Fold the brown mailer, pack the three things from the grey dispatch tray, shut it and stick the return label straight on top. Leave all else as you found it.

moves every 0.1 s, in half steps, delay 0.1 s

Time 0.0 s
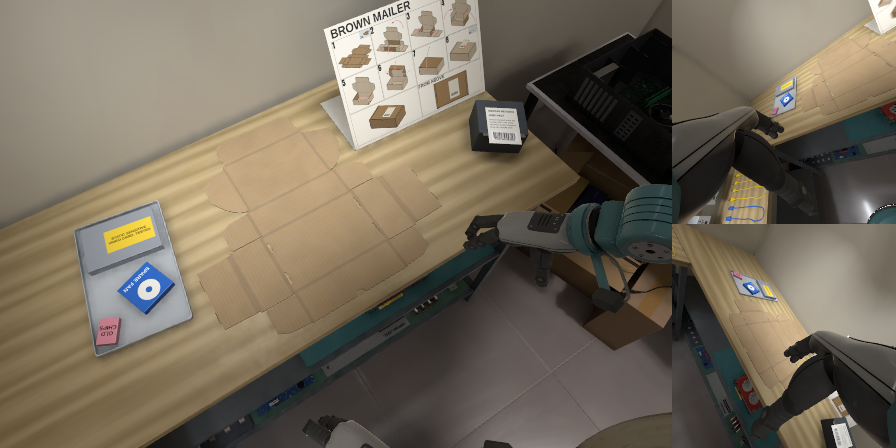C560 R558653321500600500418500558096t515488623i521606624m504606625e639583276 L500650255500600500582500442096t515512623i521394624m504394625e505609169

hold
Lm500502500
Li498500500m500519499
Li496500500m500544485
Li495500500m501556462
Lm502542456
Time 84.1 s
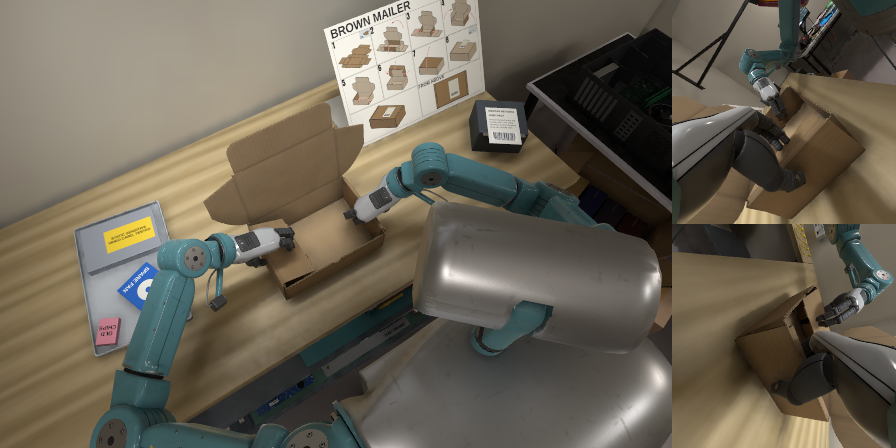C560 R508717381478591536415501447003t514537624i520555624m503555623e603696370 L461707352513596524415523453046t516484625i521422625m504423625e419677262

L505524504484496528500t500491499m500502500
L505516504488496523500e502482531
L504510502492498514500t500491499i500503499
Lt501491499m500501500
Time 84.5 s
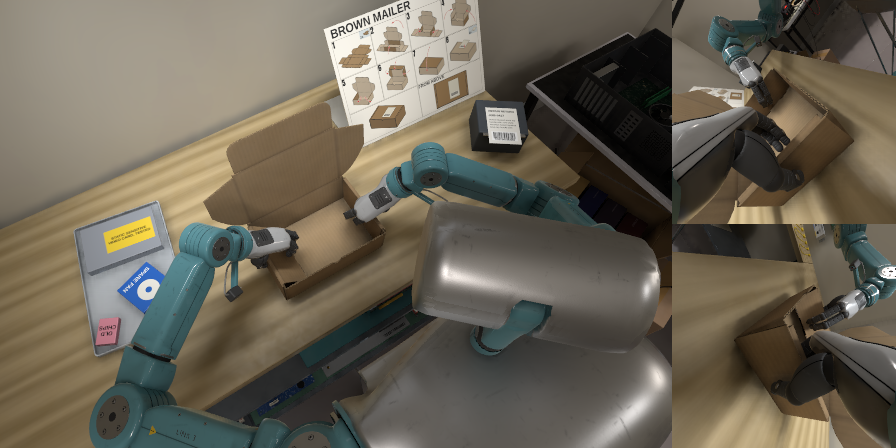C560 R507717381478591536415501447003t514537624i521555624m503554623e603696370 L461712352494599512414501449042t515482624i521425625m504425625e419673269

Lt501494500i500501500
Lt501495500i500500501m500499500
Lt501497500i500499501
L501504502502500499500t501487498i500505499m500502499
L500508500505502501500t501485497i500507498
L498512497509502504500t501482496i500509498m500505499
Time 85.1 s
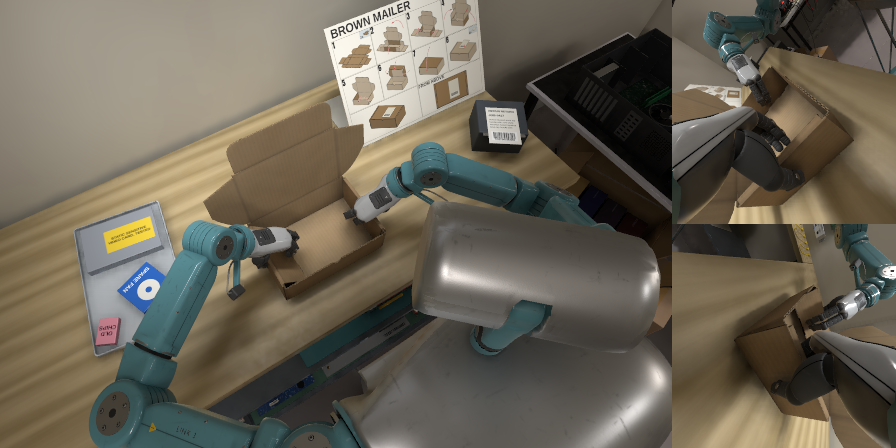C560 R507717381478591536415501447003t514537624i521555624m503554623e603696370 L461712352492599512414500449040t515481624i521426625m504426625e419673270

L499514494515500505500t501482497i500508499
L496516493516500507500t501483497i500507499m500504500
Rt504534483m502481487 L496514493516502507500t502483497i500507499m500503500
L496512493513502506500t503483496i500508498m500504499
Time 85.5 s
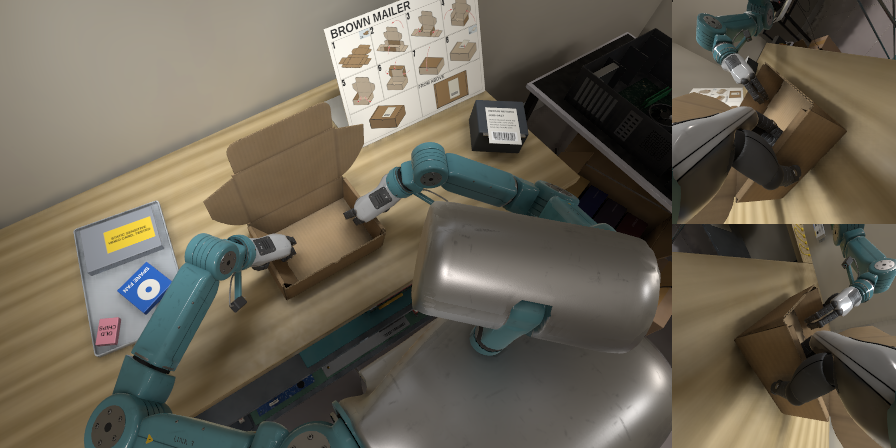C560 R507717381478591536415501447003t514537624i521555624m503554623e603696370 L459714351486597522414499449027t515474623i521432624m504431624e418674265

L496510493513502506500t503484496i499509498m500505499
L496510493512500505500t503484495i499509498m500505499
L496508493512500505500t503485496i499508498m500504500
L497508495512502505500t503485495i500507498m500504499
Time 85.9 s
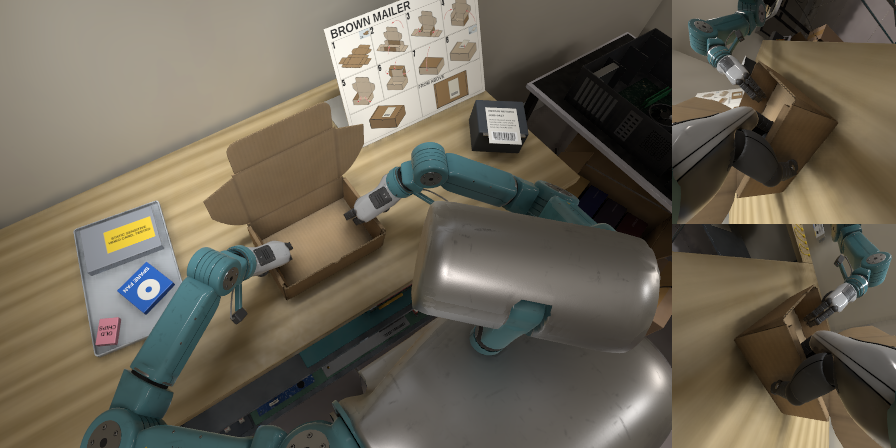C560 R507717381478591536415501447003t515537624i521555624m504554623e603696370 L457716350482594530414500449013t515465622i520439623m504436623e417674260

L497508495510502506500t503486496i500507498m500504500
L498508497506500503500t503485495i500509497m500504499
Lt503486495i500510497m500504499
L502506499t504485495i500511497m500504499
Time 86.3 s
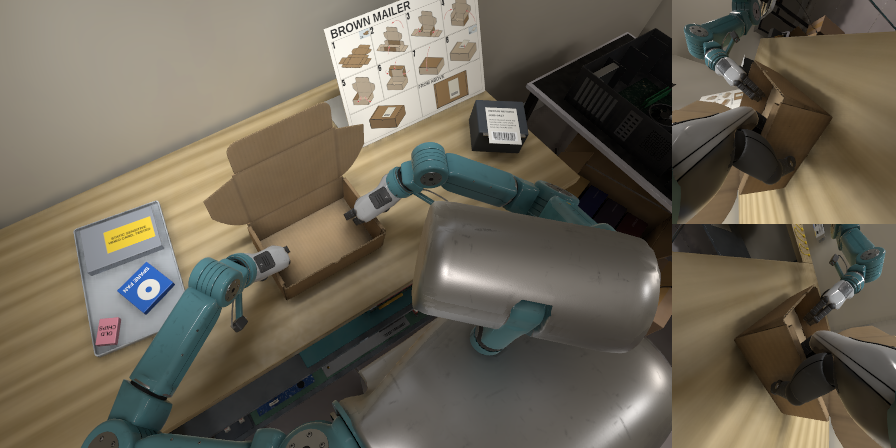C560 R507717381478591536415501447003t515537624i521555624m504554623e603696370 L456716349478591536414500449005t515461621i520441623m504440623e417675256

Lt504483494i500512496m500505499
Lt504482493i499513496m500505499
L500508500t504480492i499514495m500506498
Lt504478491i499515494m500507497
Lt505477490i500516493m500508496
Lt505476489i499517493
Rt503527488i499489495m501486491 Lt505475488i499516493m501509496
R498502497t501509497i500496498m500495497 Lt504480491i499513495m501507497
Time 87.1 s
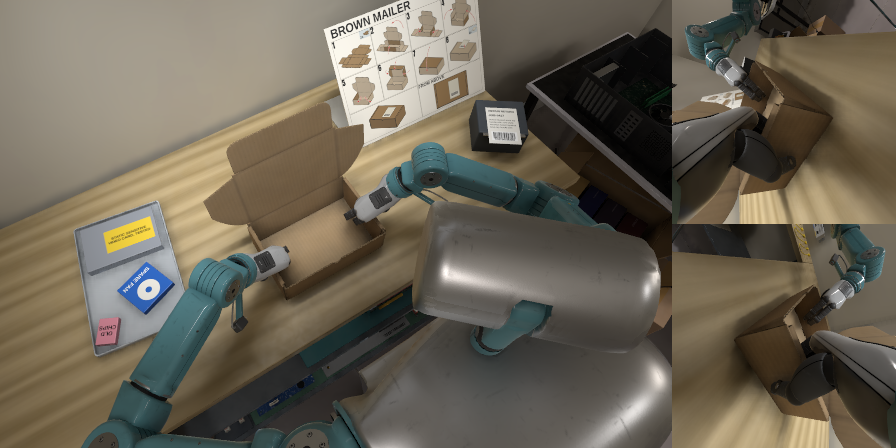C560 R507717381478591536415501447003t515537624i521555624m504554623e603696370 L456716349478591536414500449003t515460622i520443623m504442623e417675256

R498500497t500499500i500501500m501500500 Lt504485495i501509497m500505498
R499496498t501499500m503501500 Lt504489497i500507498m500504499
R499496498t501499500i500502500m501502500 Lt503491498i500505499m500503499
R498494501t501499500i500503500m500503500 Lt503493498i500504499
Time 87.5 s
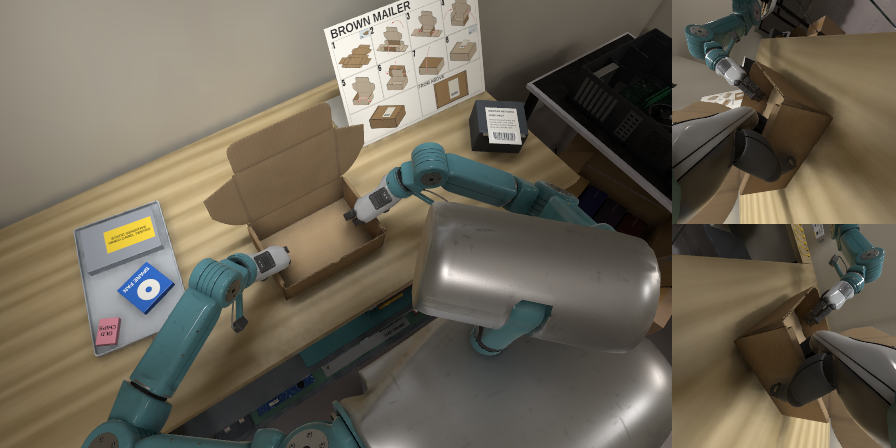C560 R507716380478591536415500447008t514533624i521556624m504556623e603696370 L456716349478591536414500449004t515461623i521442624m504442624e417675256

R498494501t501495499i500506500m500506500 Lt503494498
Rt501489500i500514501m500514501 Lt503495499m500502499
R502490499t501483500i500521500m501518501 Lt502496499i499503499
R510458485t500488500i501520499m500516501
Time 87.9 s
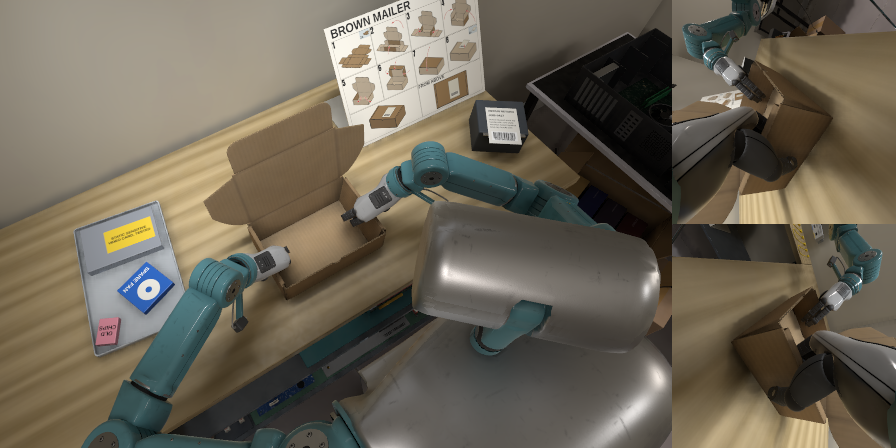C560 R507715380478591536415500447026t515526624i521568625m504566624e602696371 L457716349478591536414500449005t516462623i521442624m504442623e417675256

R513424471t500494500i501514499m500507501 Lm500502499
R496414465494500497500m500501500
R470424469484500493500i500500501m500498500
R433450476475500489500t500501500i500493501
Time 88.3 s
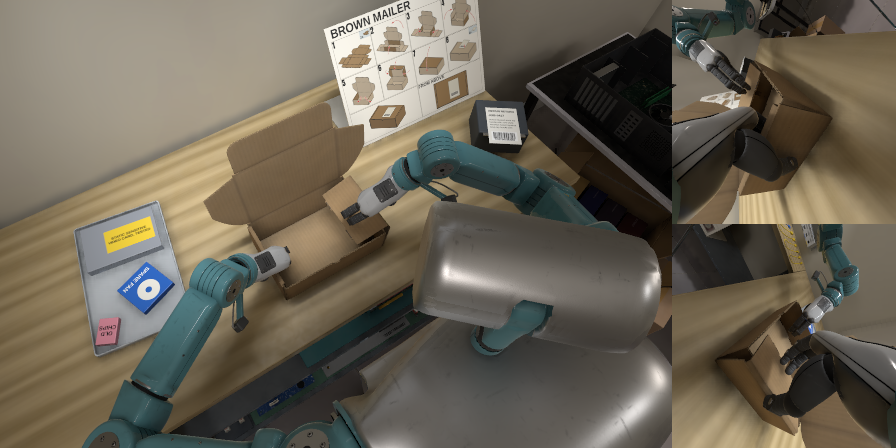C560 R508701374479592533415500447049t515517624i522585624m504577625e600692374 L457717349478591536414500449006t516463623i520442624m504442623e417675256

R404476486470502488500i500491501 Lm500502500
R391488492467502487500
R391492492469502486500
R390494490472502488500
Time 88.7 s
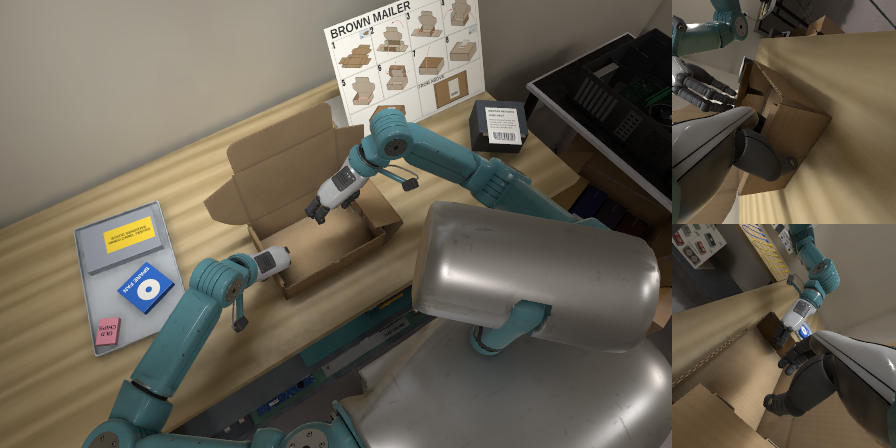C560 R489695370489599512415497448043t515518624i521577625m504576625e576686377 L457717349478591536414500449006t516463623i520442624m504442624e417675256

R391498487476500491500
R393502479485500495500
R399510473495502499500
R424522477498502501500e447476476
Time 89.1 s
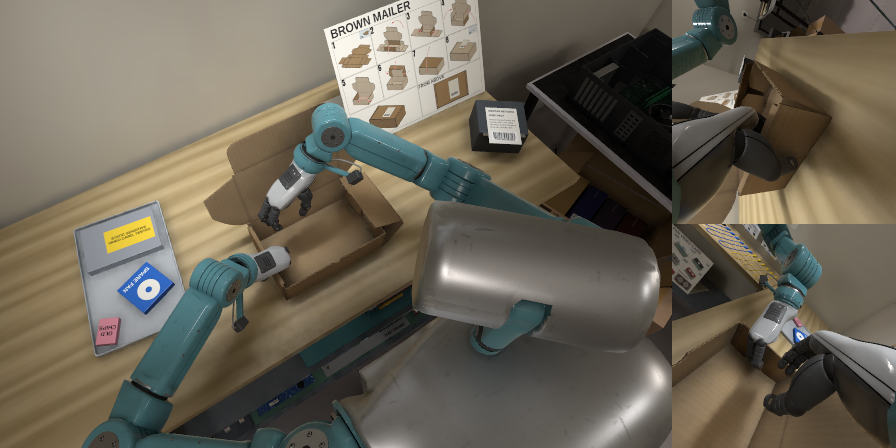C560 R467695365496600497414495449043t515518624i521576626m504576625e553678373 L457717349478591536414500449006t516463623i520442624m504442624e417675256

R453532486e475486489
R477524497e494496497
hold
hold
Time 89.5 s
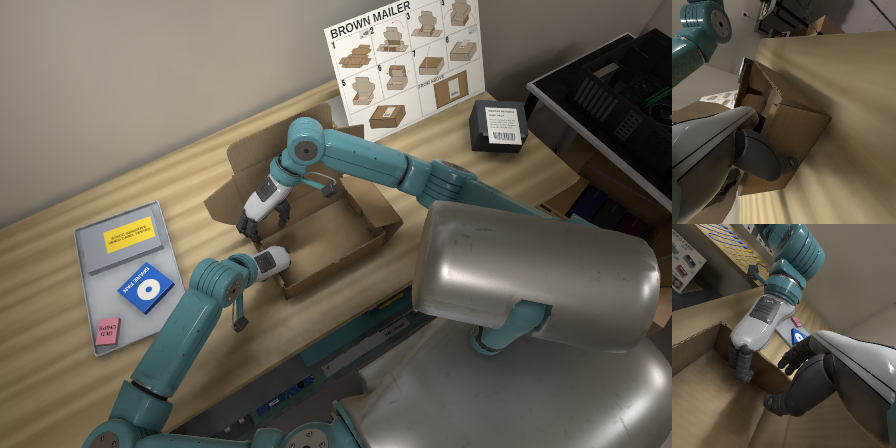C560 R458700362496600497414495449043t515518624i521576626m504576625e546674369 L457717349478591536414500449006t516463623i520442624m504442624e417675256

Lt500496499i500502500
hold
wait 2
R501502502
hold
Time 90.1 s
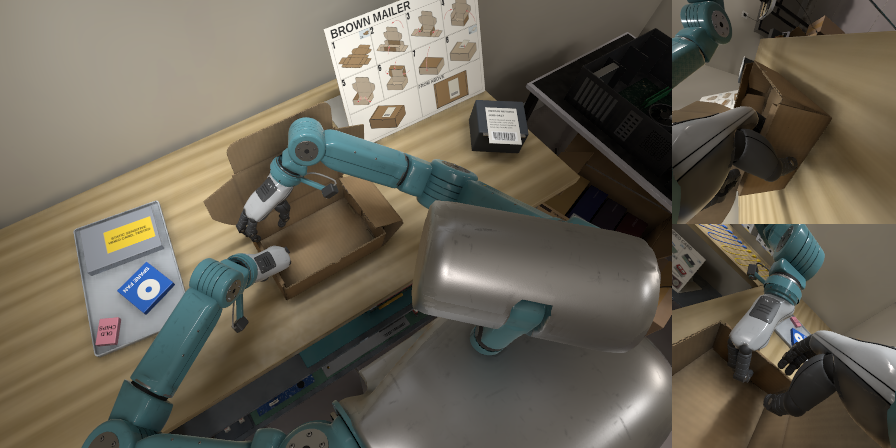C560 R458700363495600497414495449043t515518624i521576626m504576625e546674369 L457717349478591536414500449006t515463623i520442625m504442624e417675256

hold
hold
R500514500e505498504
R500524500e508498507
R501524502e507502505
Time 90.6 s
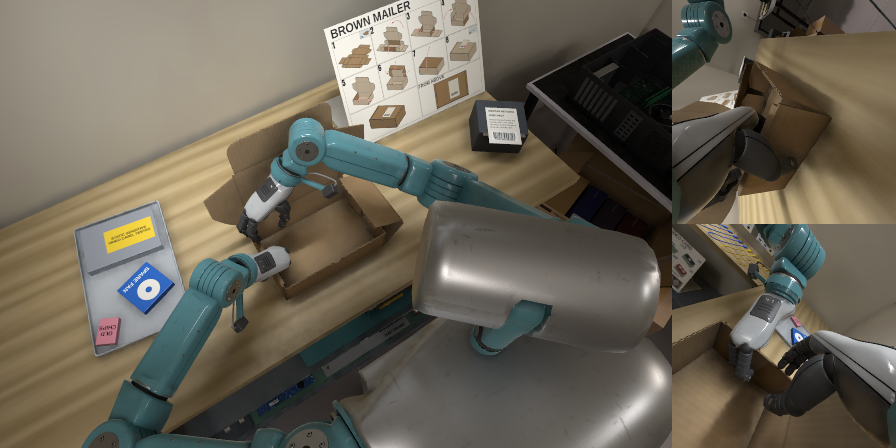C560 R458701363496600497414495449043t515518624i521576626m504576625e546674369 L457717349479591536414500449006t515463623i520442625m504442624e417675256

R504528502i500499500m500501501
R505532504 L497504499
R506536506m500502502
R506538506i499498500m500503502
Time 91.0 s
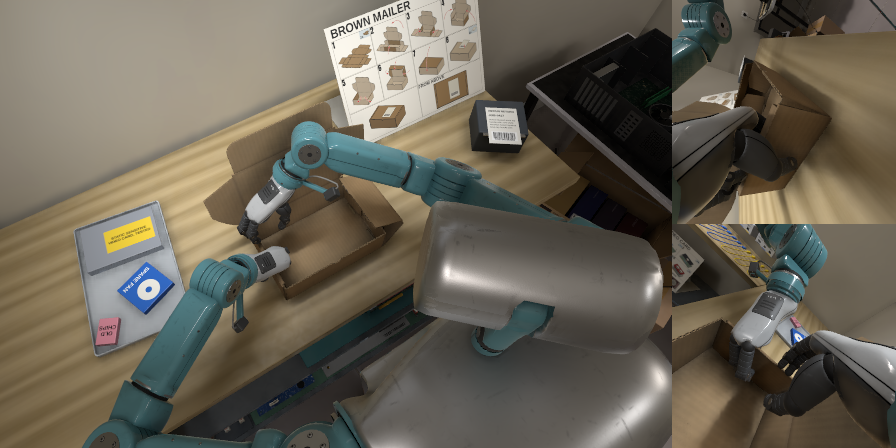C560 R458702362493600496414492449043t515518624i521577625m504574624e548674370 L457717349478591536414500449006t515463623i520442625m504442624e417675256

R506540506 Lt501495499m500503499
Rm500504503
Ri499497500 Li500503499
Rm500504503
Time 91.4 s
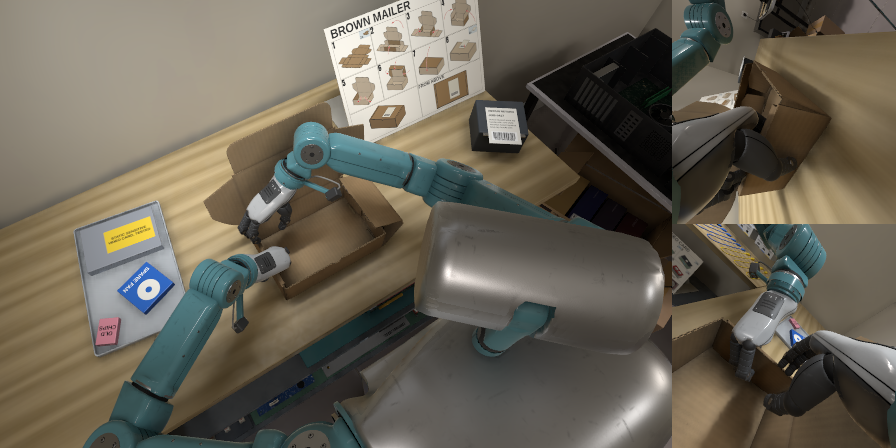C560 R458702362491599495414490449043t515518624i521577625m504574624e549675370 L457717349478591536414500449006t515462624i520441625m504441624e417675256

Ri499496500
Ri499496501m500505504
hold
Ri499495501m500506504
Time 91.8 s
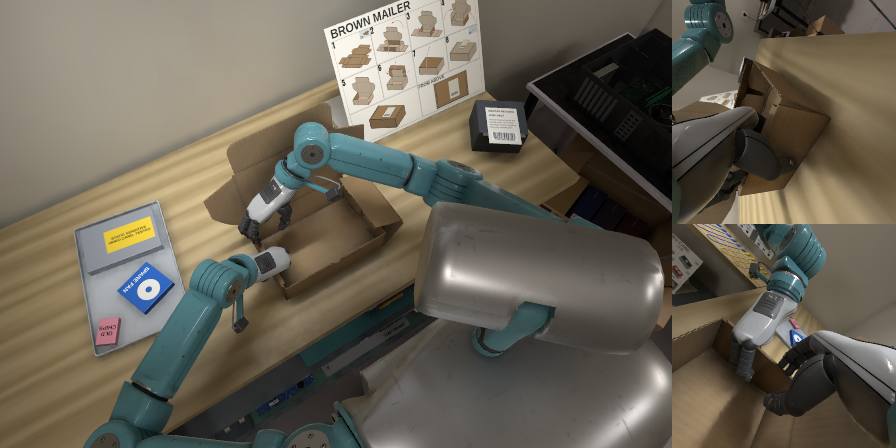C560 R458702362491599495415490449043t515518624i521577625m504574624e549676370 L457717349478591536414500449006t515462624i520441625m504441624e417675256

hold
Rm500507503
R503532505i500495499
R502524503m500508503
R501514502
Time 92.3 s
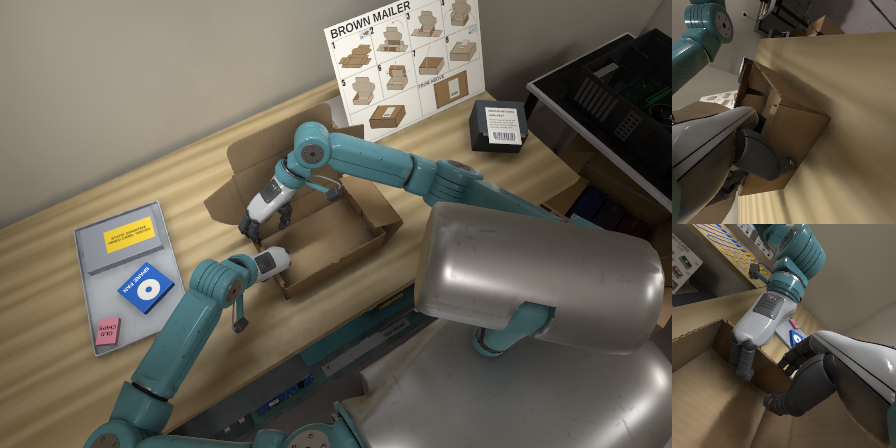C560 R458702362491599495415490449043t515518624i521577626m504574625e549675370 L457717349478591536414500449006t515462624i520441625m504441624e417675256

R501500502i499494499
R502486503m500508503
R510474506
R536468509i500502500
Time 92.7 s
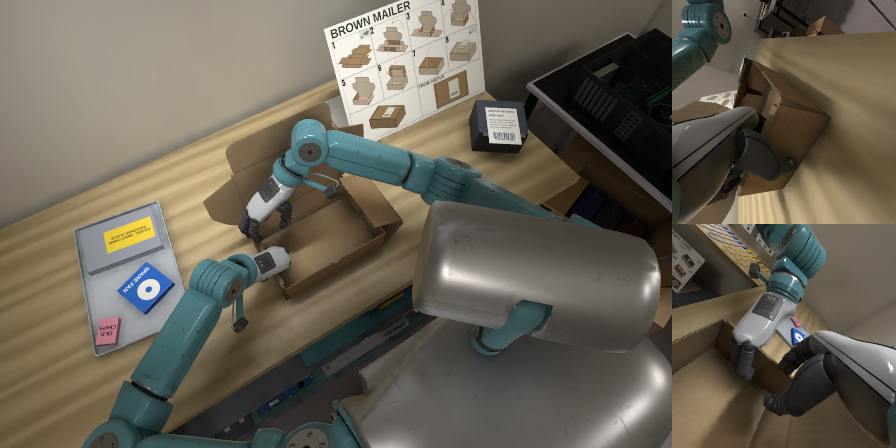C560 R458700363495600497414494449043t515518624i521572625m504579628e548674371 L456717349479591536414500449006t515462624i520442625m504442624e417675256

R562472515i501504500m500496498
R573476518m500494497
R567480516
R541488511
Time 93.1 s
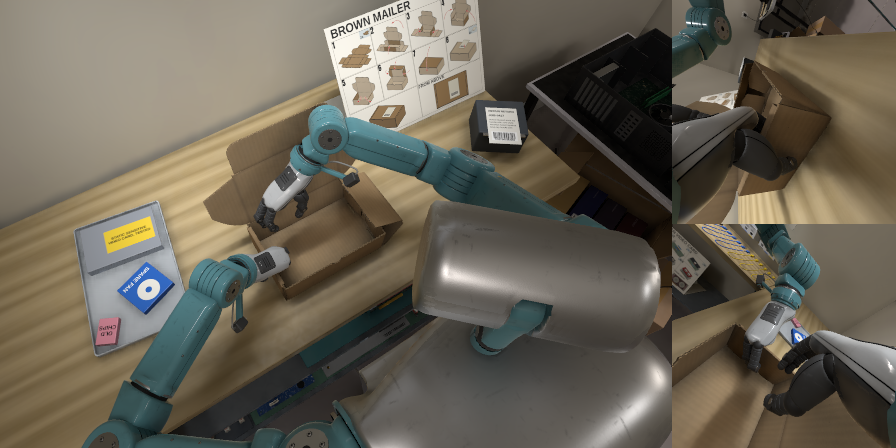C560 R469694366495600497414494449044t515518624i521575625m504578627e556674376 L456717349479591536414500449006t515462624i520442625m504442624e417675256

hold
R500500500
hold
hold
